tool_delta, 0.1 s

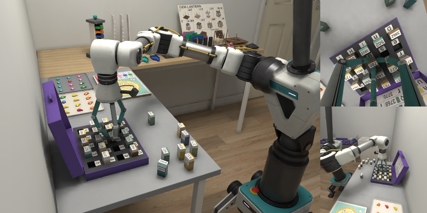R -149 540 745, 1 100 0, -58 0 -81, 19, tips 0 -17 199, 13 8 198, -15 8 199. Base. Camera 594, 1 49 87, 100 -3 0

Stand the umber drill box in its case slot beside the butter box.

R499500500500500500498t500499500i500500501m500500501 B500500500
